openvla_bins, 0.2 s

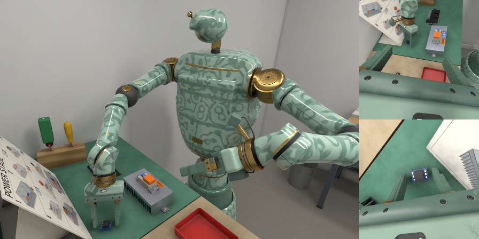R -229 320 649, 3 100 4, -99 3 -16, 55. L 49 121 521, -77 33 55, 60 5 80, 110. Base. Camera 572, 4 -93 -38

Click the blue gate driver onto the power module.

127 131 130 128 128 128 127 128 128 128 128 128 128 255 128 128 128
